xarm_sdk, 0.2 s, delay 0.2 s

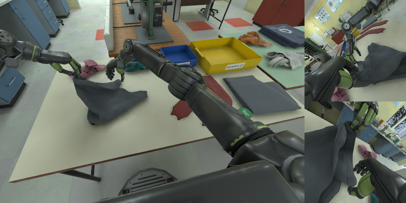R 644 77 63, 2 6 -100, 44 90 6, 50, tips 14 14 124, 21 79 125, 4 79 125, -13 79 122, -28 82 109. L 598 249 151, 4 -16 -99, -26 95 -17, 0, tips 12 -49 120, 25 -57 125, 4 -60 126, -13 -52 122, -27 -54 109. Base. Head -12 52. Camera 98 -13 516, 60 -13 -79, -21 -98 0
right.set_servo_cartesian([643.7, 76.6, 62.6, 176.6, -0.3, 154.1])
right.set_gripper_position(441)
right.move_thumb(14.5, 14.5, 124.5)
right.move_index(21.4, 79.1, 125.2)
right.move_middle(4.1, 79.4, 125.4)
right.move_ring(-12.6, 79.4, 121.8)
right.move_little(-27.6, 82.1, 109.4)
left.set_servo_cartesian([598.4, 249.4, 151.1, -170.4, -0.3, -164.6])
left.set_gripper_position(0)
left.move_thumb(12.5, -49.0, 120.0)
left.move_index(25.2, -56.7, 124.9)
left.move_middle(4.0, -60.4, 126.3)
left.move_ring(-13.0, -52.5, 122.1)
left.move_little(-27.2, -54.1, 109.5)
base.move(0.0, 0.0, 0.0)
head.move(-11.9, 52.1)

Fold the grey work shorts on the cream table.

right.set_servo_cartesian([646.4, 80.7, 25.2, 175.4, -0.3, 150.4])
right.move_thumb(14.6, 14.3, 124.5)
right.move_index(21.4, 79.2, 125.2)
right.move_ring(-12.6, 79.5, 121.8)
right.move_little(-27.5, 82.3, 109.4)
left.set_servo_cartesian([598.4, 249.6, 151.3, -170.4, -0.3, -164.6])
left.move_thumb(20.1, -75.6, 103.1)
left.move_index(19.6, -36.6, 115.7)
left.move_middle(4.8, -45.6, 119.5)
left.move_ring(-12.9, -52.7, 122.0)
left.move_little(-27.1, -54.0, 109.5)
base.move(0.1, 0.1, 0.0)
